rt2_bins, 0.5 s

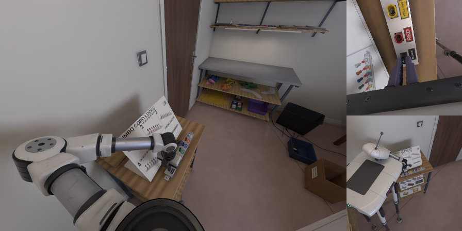R 538 -73 53, 0 0 -100, -68 -74 0, 8. Base. Camera 251 -21 682, 72 -19 -66, -25 -97 0

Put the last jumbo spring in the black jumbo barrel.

0 128 128 127 128 128 128 192 128 128 128
